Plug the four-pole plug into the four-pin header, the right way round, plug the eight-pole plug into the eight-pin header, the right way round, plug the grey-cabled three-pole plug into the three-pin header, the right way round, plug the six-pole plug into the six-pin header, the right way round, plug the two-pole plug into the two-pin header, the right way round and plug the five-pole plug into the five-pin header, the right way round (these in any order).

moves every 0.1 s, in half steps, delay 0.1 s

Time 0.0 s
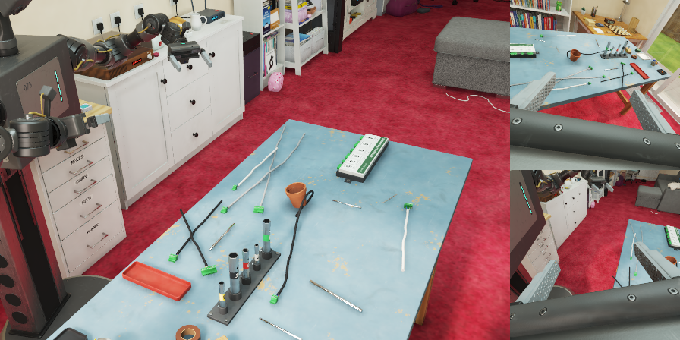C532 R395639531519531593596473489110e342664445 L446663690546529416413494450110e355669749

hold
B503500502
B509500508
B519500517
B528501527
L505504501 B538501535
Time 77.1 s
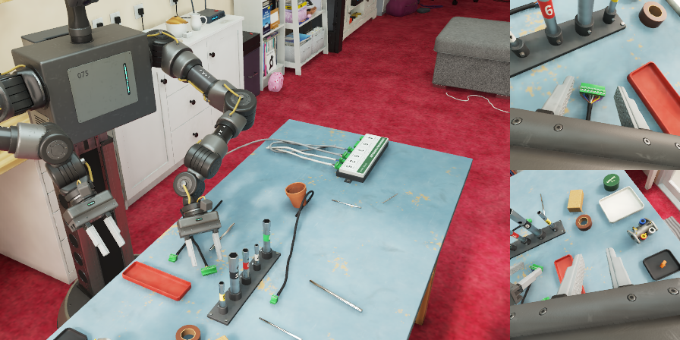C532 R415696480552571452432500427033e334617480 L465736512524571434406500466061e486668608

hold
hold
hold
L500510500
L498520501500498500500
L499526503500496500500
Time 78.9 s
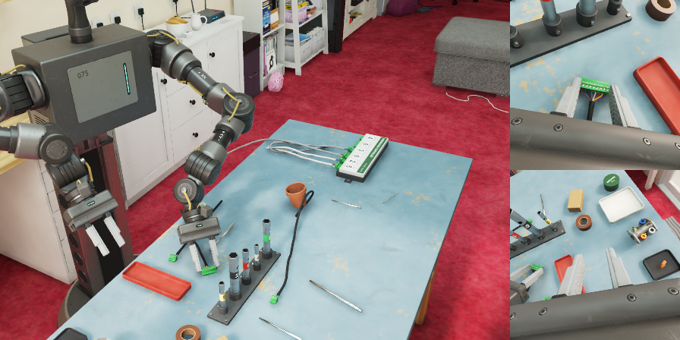C532 R415696480552571452432500427033e334617480 L465741512525571434406500465040e485671608

hold
L500502500
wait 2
L500480504
L498456508503500501500
L497422511
L492402514504500502500
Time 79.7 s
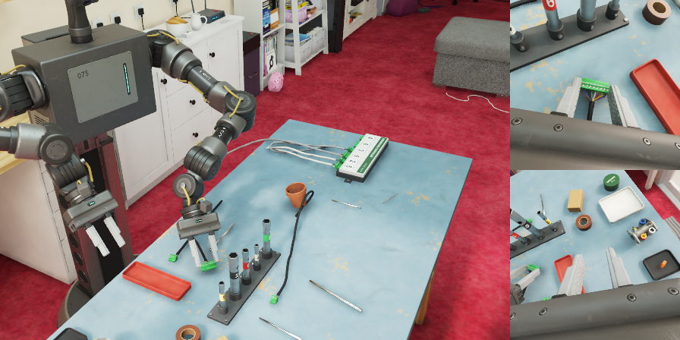C532 R416696480552571452432500427033e334617480 L464734513525571434406500465040e487668608

L494384518
L494378518505498501500
L495378519505498501500
L495378519505498501500e501404478
L501380529505498501500e510380489
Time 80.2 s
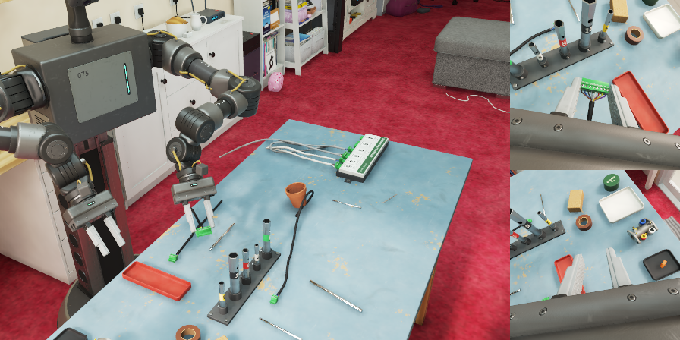C532 R415696480552571452432500427033e334617480 L463706518524573436407500464040e490652606

L510382540e514350503
L527396561505494501500e521346532
L544416576505492501500e525358553
L557442591504490502500e530380573
L567464600503488501500e534402587
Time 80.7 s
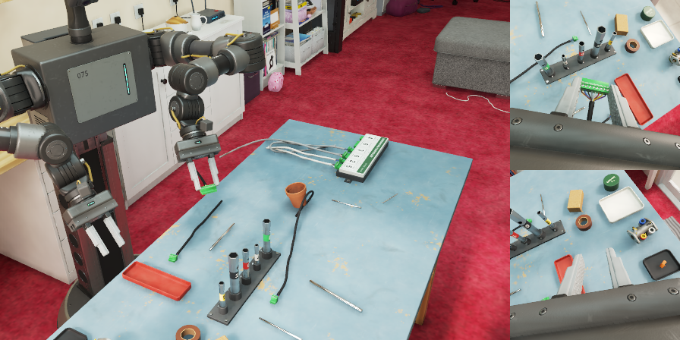C532 R415696480552571452432500427033e334617480 L470683532526575439408500460040e495619615

L573484605503486501500e538432594
L575494604503486501500e543466598
L575500604501488502500e543488602
L576502603500488500500
L574500603500488500500
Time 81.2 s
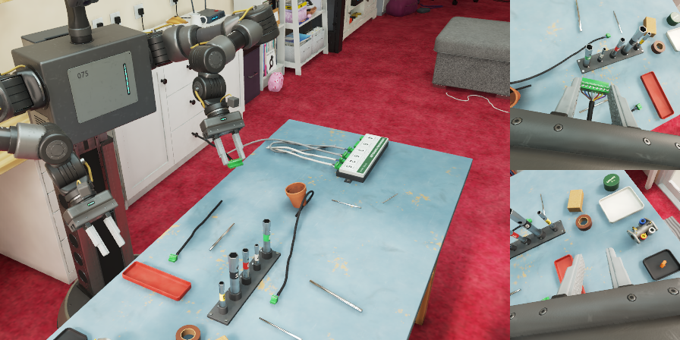C532 R415696480552571452432500427033e334617480 L487681557532575443413500451040e505610639

L574500603502486499500
L574498603502486499500
L575500602500488500500e518514627
L574500603501488502500e511520631
L574500603501488502500e503524633
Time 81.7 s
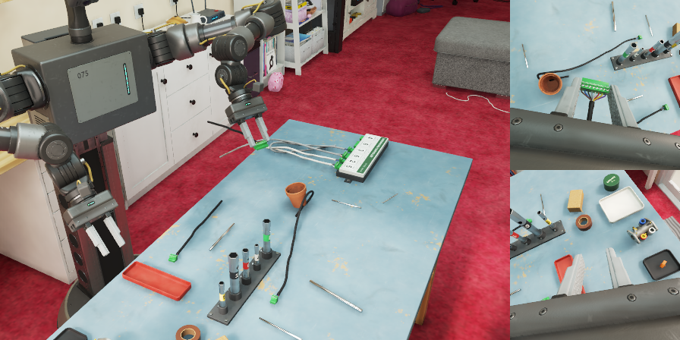C532 R415696480552571452432500427033e334618480 L505681582538575447419500442040e511614669

L574500603500486500500
L574500603500486500500
L573500601500488500500
L573500601500488500500
L574500603500488500500
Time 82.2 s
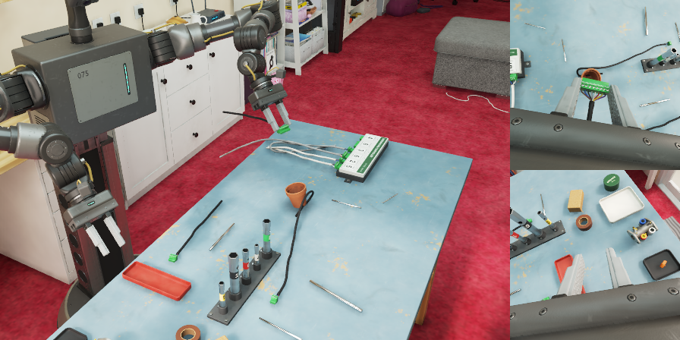C532 R415696480552571452432500427033e334618480 L523681607543575451425500434040e507623700

L574500603502486499500
L574498603502486499500
L573498601500486500500
L573500601500488500500
L573500601500488500500
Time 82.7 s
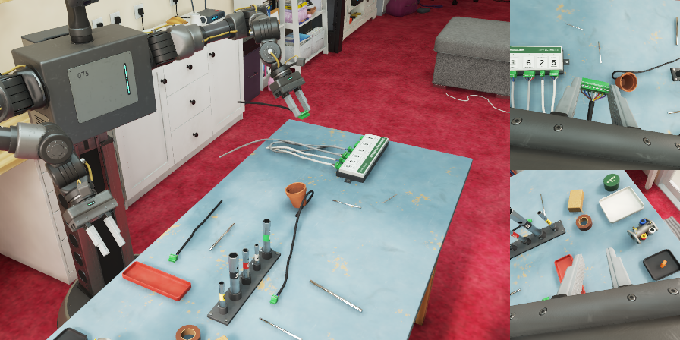C532 R415696480552571452432500427033e334618480 L541681632548576456433500426040e497632722

L573498601500488500500
L574500603500486500500
L574500603501486497500
L574500603502486499500
L573500601502488499500
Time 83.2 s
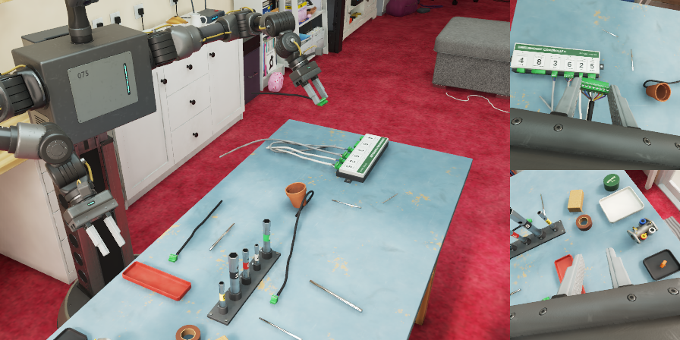C532 R415696480552571452432500427033e334618480 L559681658553576461441500419040e488637734

L572504599500488500500
L572520597499488498500
L572536592499486498500
L564562576500488496500
L556584558500492496500
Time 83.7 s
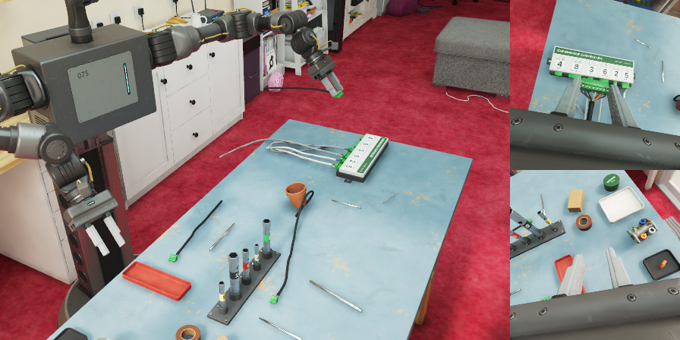C532 R415696480552571452432500427033e334617480 L576687680557575466449500414040e485639736

L543604532500494496500
L532614514498496497500
L521622497497498495500
L515622491497500495500
L512620488497500495500
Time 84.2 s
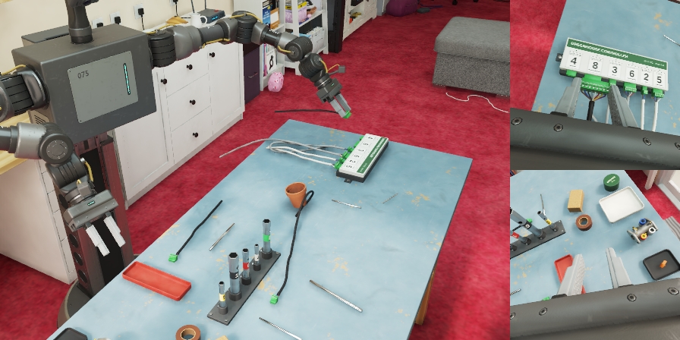C532 R415696480552571452432500427033e334617480 L584715684560573467452500413040e489641732

L512614488e543520451
L511598487498500497500
L512572486
L512544486
L517518485
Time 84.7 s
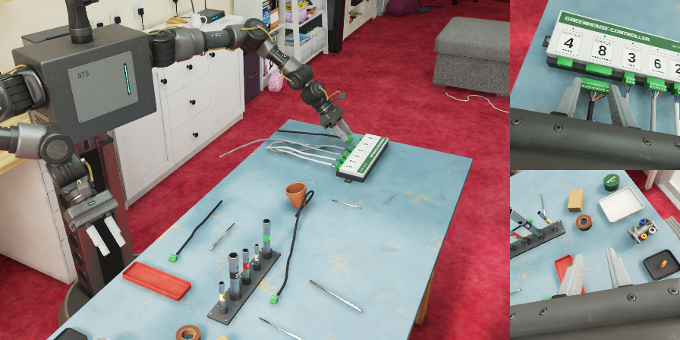C532 R416696480552571452432500427033e334617480 L587735682562571466451501413040e498646721

L513504487
L506500494
hold
hold
hold
hold
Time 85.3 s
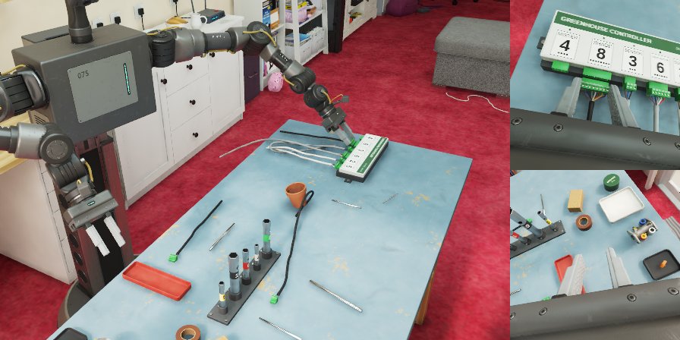C532 R415696480552571452432500427033e334617480 L589736681562571466452500413040e499647719

L502500499
L505502497497500499500
L506502494
L506500494
L506498494
L509500495
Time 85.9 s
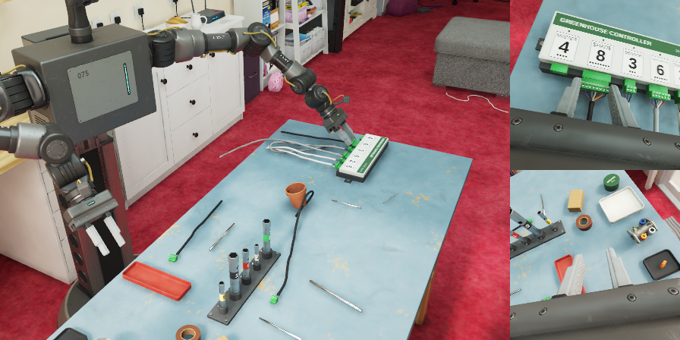C532 R415696480552571452432500427033e334617480 L590736680562571465452499412040e500648718

L512500493
L514500492500500496500
L515502491
L519502489
hold
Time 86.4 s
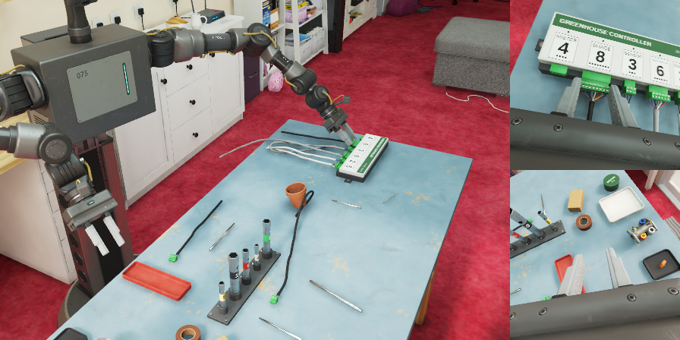C532 R415696480552570452432500427033e334617480 L591736680562571465452499413041e500648717

L518502491
hold
hold
L510500497
L503498498498500497510
L502498499498500497507
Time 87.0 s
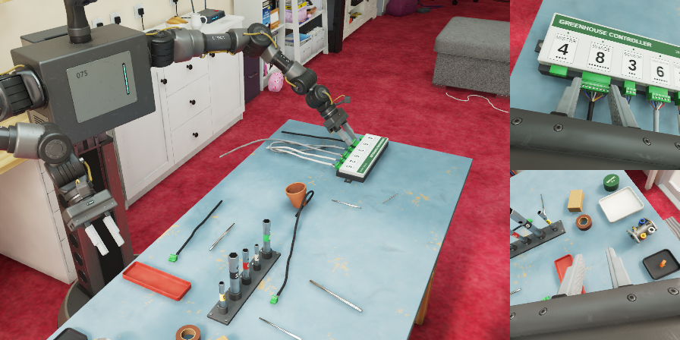C532 R415696480552571452432500427033e334618480 L591736680562571465451500413040e500648717

hold
hold
R500498500 L496500505
L490504511
R503500501 L482510513
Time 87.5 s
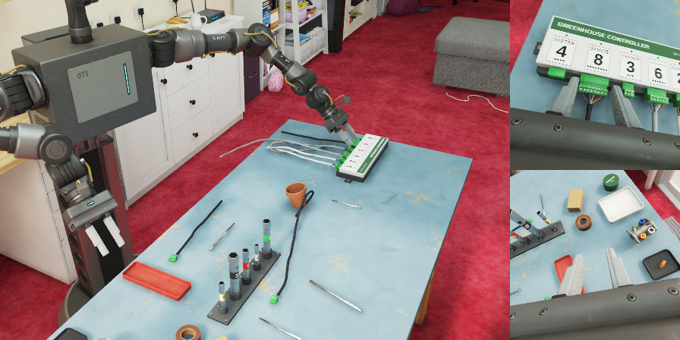C532 R415696480552571452432500427033e334617480 L591736679563570465451500413047e500648718

L481512511
R498500501 L484508508
L489504504
R497500499 L493502500
hold
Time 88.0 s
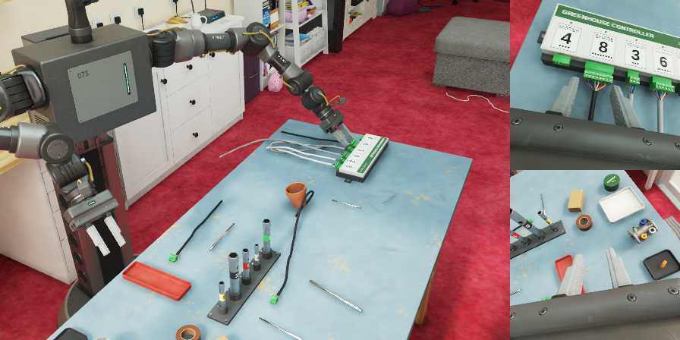C532 R416696480552571452432500427033e334617480 L587738682563569465451500413047e498648720

hold
L500500500500500500485
hold
hold
hold
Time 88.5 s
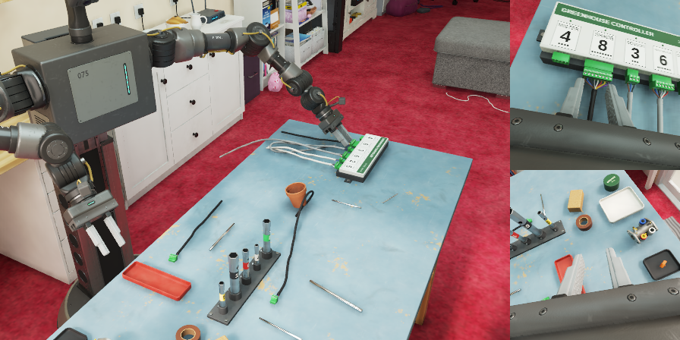C532 R415696480552571452432500427033e334617480 L587738682563569465451500413032e498648720

hold
L503500498
L509500495
L514500492
L517500490
L526502485
L533504480
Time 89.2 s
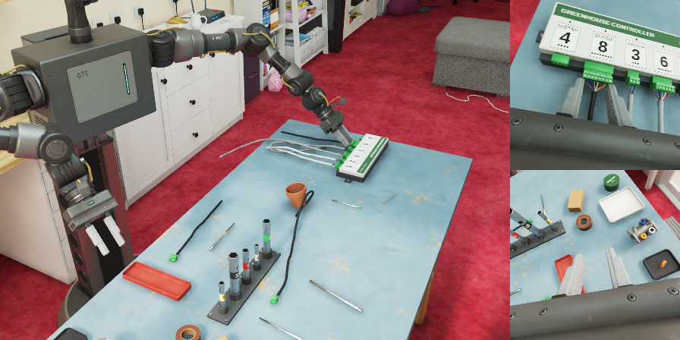C532 R415696480552570452432500427033e335617480 L588738681562570465451500413033e499649718

L538508477
L539508476
R508504498 L536506478
L526504485
L517504490
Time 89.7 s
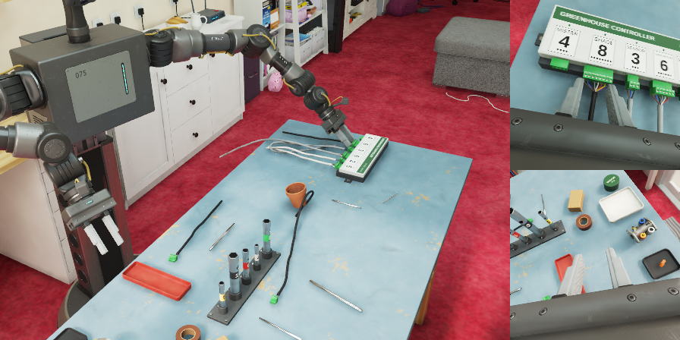C532 R414696480552570452432500427033e334618480 L589738681562571465451499413033e500649716

R508502498 L508504493
L499504498
R506502499 L492502502498500497516
L494502501499502498500
R503500501 L495502503
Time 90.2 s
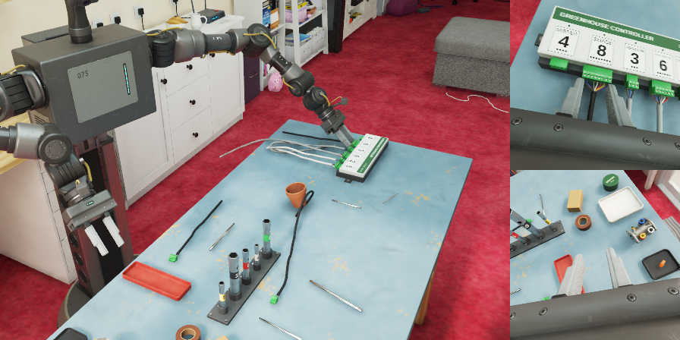C532 R415696480552571452432500427033e334618480 L588738680563569465451500413043e499649719

R503498501 L499498505500500500500
hold
L499498503
hold
hold
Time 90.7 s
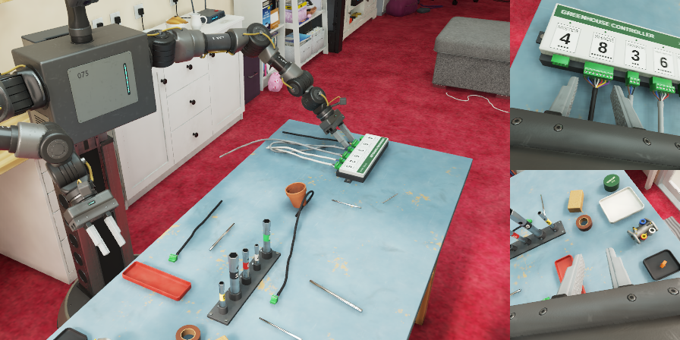C532 R416696480552571452432500427033e335617480 L588738681563569465451500413049e498649719

L501500497
R497500499
L501500495
R497500499
L504496495
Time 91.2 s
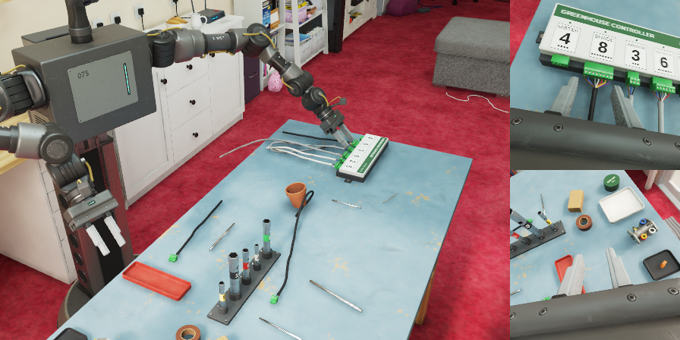C532 R416696480552571452432500427033e334617480 L588738681563569465451500413049e499649719

L512492493
L519490489
L519492489
L514494492
L509496495
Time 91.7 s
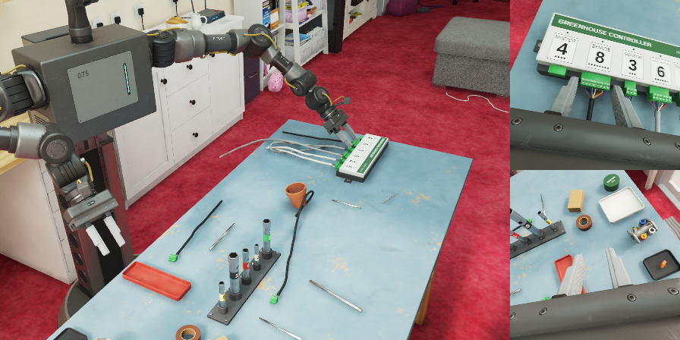C532 R416696480552571452432500427033e334617480 L592737679563569465451500413049e500649717

hold
hold
L501500502
L501500502500500500460
L500500500500500500460
L500500500500500500460
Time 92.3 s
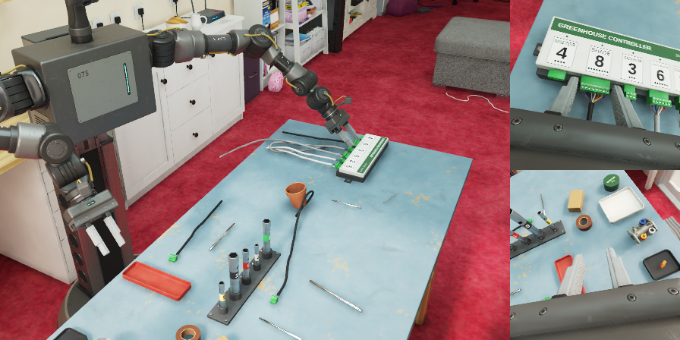C532 R416696480552571452432500427033e334617480 L592736679563569465451500413049e500649716

L500500500500500500460
L500500500500500500490
L500500500500500500490
L497500499500500500490
L496500500
L494500501
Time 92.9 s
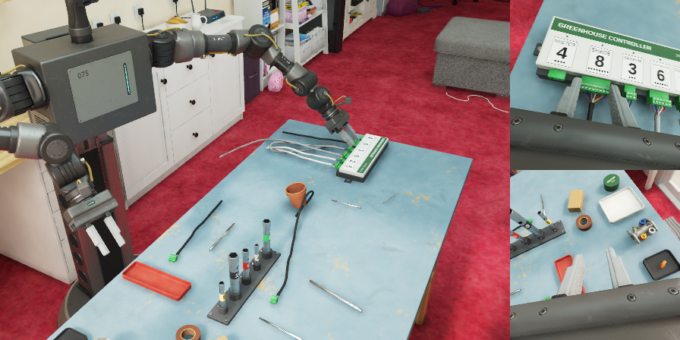C532 R416696480552571452432500427033e334617480 L592736679563569465452500413041e500649716

hold
hold
L494500501500500500510
L494500501500500500508
hold
L500498500
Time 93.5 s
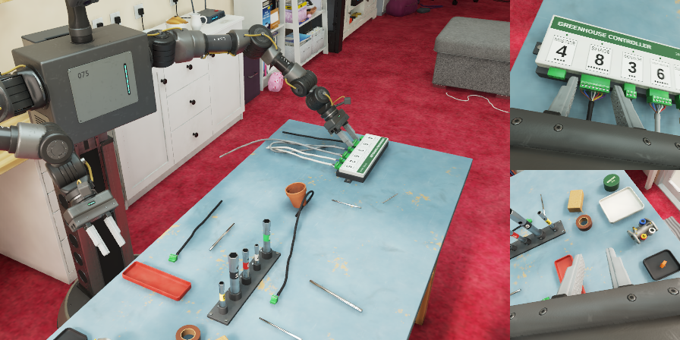C532 R415696480552571452432500427033e334617480 L592737679563569465452500412050e500649717

L500496500
L490476503
L475456506500502500500
L451446485500508500500
L430452454501516502500
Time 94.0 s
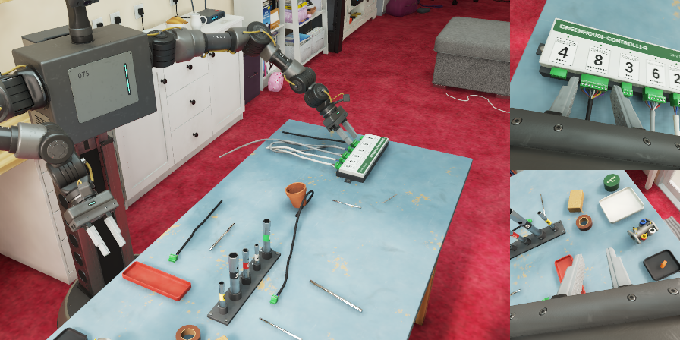C532 R416696480552571452432500427033e334617480 L589731680563569465451500413049e496645723

L418466426501522502500
L416478411500524500497
L414486407500524500500
L412484404500524500500
L411484407501526502500
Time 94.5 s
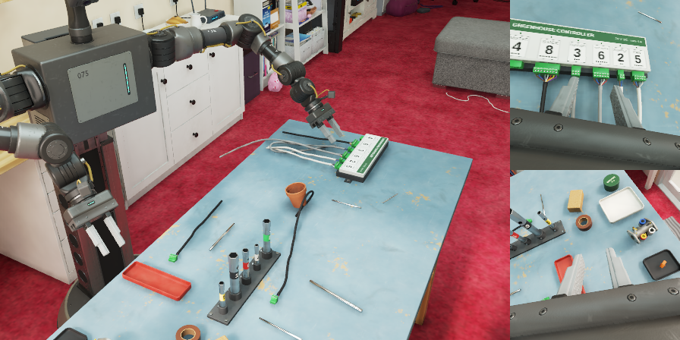C532 R416696480552571452432500427033e334617480 L569724661556569454436500423046e491643730

L414484407499526503500
L413486406498526501500
L412484404498526501500
L411486407500526500497
L412484408500524500500e525498468
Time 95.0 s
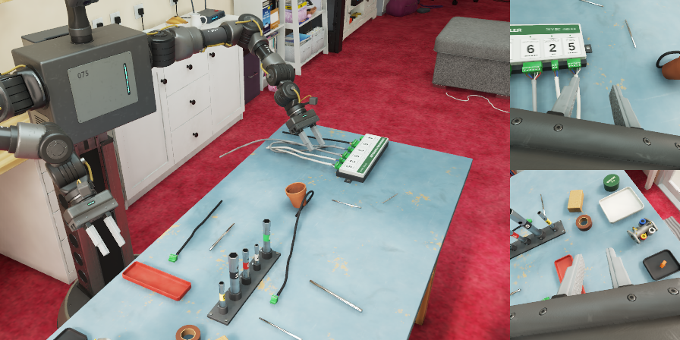C532 R416696480552571452432500427033e334617480 L548720638545569444422500438046e493643727

L412486408500524500500
L413484406500524500500
L411488407501526502500
L413490410501524502500
L412492408501526502500e539498432
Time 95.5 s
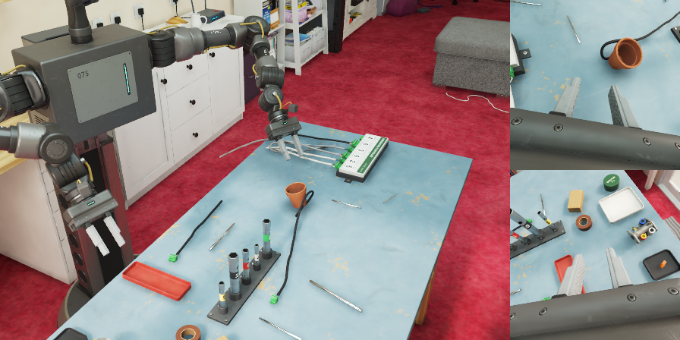C532 R415696480552571452432500427033e334617480 L527717615532570436411500455043e501643716

L410496409500524500500e539500425
L412498408500524500500e539502418
L409502408498526501500e535506411
L411504407500526500500
L409506408500526500500
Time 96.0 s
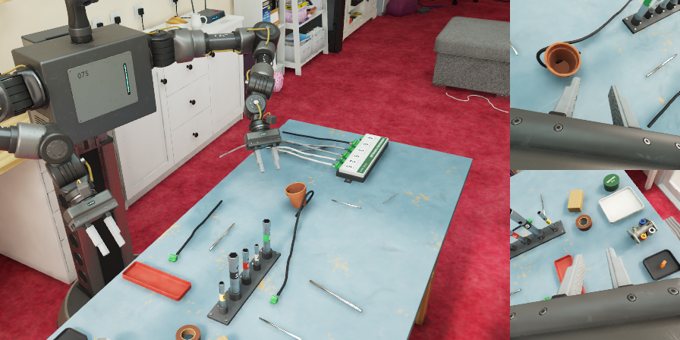C532 R415696480552571452432500427033e334617480 L505717593518570431403500475043e510643695

L411508411500524500500
L411510411500524500500e516512387
L411512411500524500500e509508380
L411512411500524500500
L411512411501524502500
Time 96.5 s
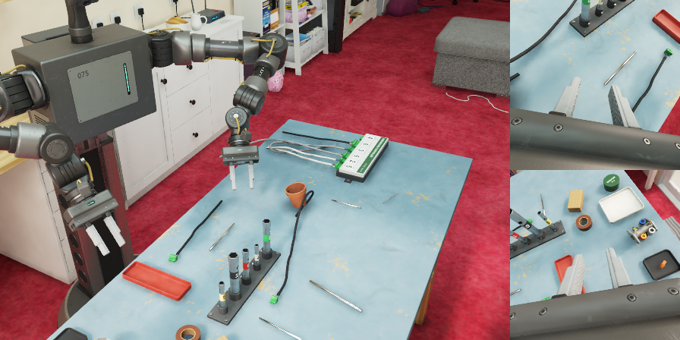C532 R416696480552571452432500427033e334617480 L484719571504570429400500495043e514646668

L409512410501526502500
L411512411500524500500
L410512412500524500500e476512386
L412512413500524500500e467510387
L411510411500526500500e462506390
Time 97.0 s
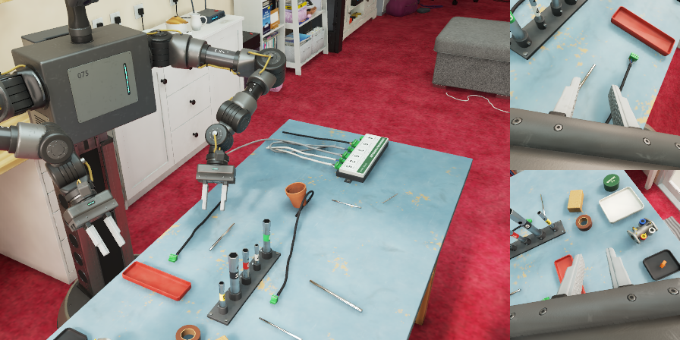C532 R416696480552571452432500427033e334618480 L462722549489571430401500515043e509650639

L412512413500524500500
L413516414500524500500
L427536430500518500500
L443554444500512500500
L465560465
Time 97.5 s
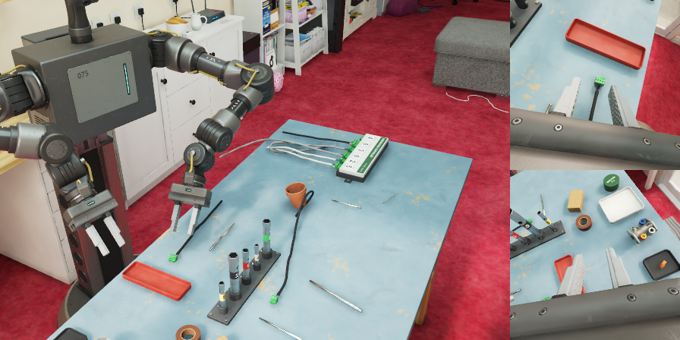C532 R415696480552571452432500427033e334617480 L442728529476571434406500533043e497656618

L480550479
L493528492
L496510498
hold
hold
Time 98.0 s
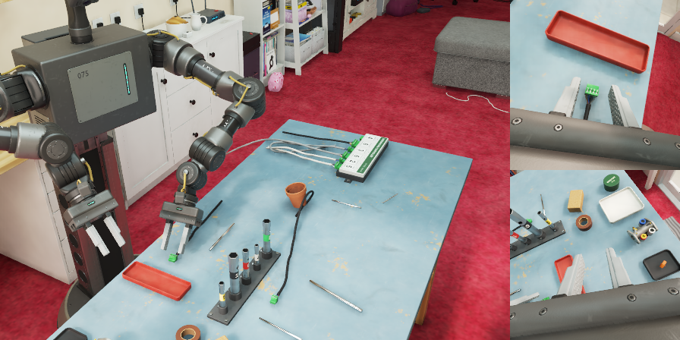C532 R416696480552571452432500427033e334617480 L438736525476571434406500534043e494661615

hold
L504508502498504501500
L507516503498508501500
L507524503500508500500
L504522502
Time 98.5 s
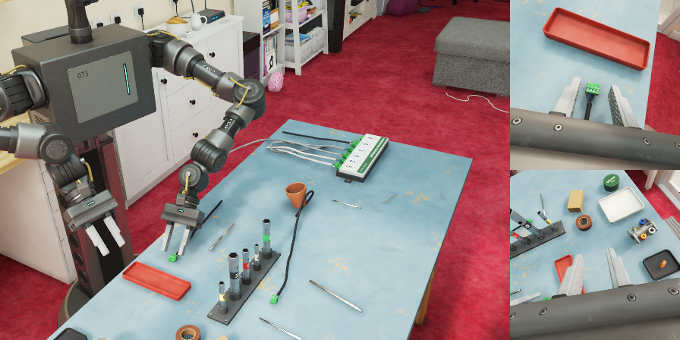C532 R415696480552571452432500427033e334617480 L439739525473570434407500538043e494663616

L501518502
L500510500
L500504500
hold
hold
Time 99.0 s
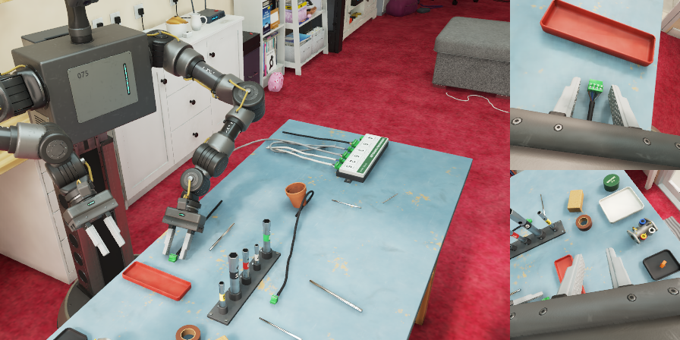C532 R415696480552571452432500427033e334617480 L439741525473571435408500538043e493665616

L500500500500500500460
L500500500500500500460
L500500500500500500460
L500498500500500500460
hold
hold
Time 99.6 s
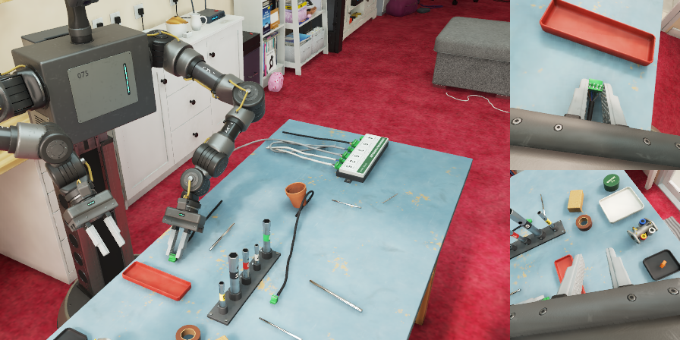C532 R415696480552571452432500427033e334617480 L439741525473571435408500538020e493665616

hold
L500502500
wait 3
L502480503e507480500
L504456507e513464502
L506424510e524440509
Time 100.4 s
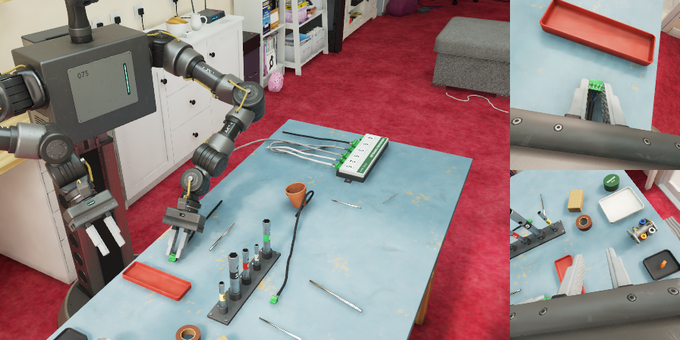C532 R416696480552571452432500427033e334617480 L440739526473570435408500538020e495662616

L505404516e525428511
L506388517e527414514
L506382517e523408514
L508380516
L508380516
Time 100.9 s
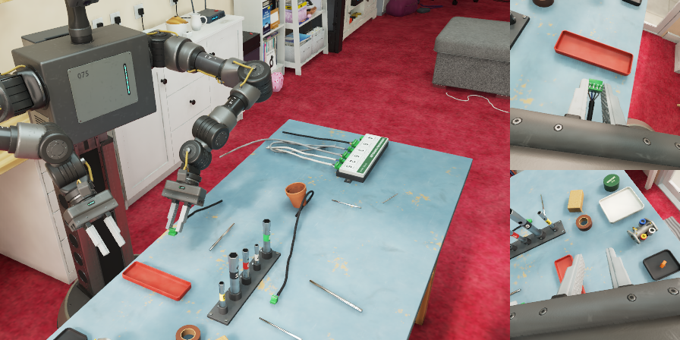C532 R416696480552571452432500427033e334618480 L441715529473570434408500538020e500642619

L512382523500500500500
L519384531500498500500
L531394544500492500500e519414554
L546406556500488500500e518416569
L559428572500484500500e524436586
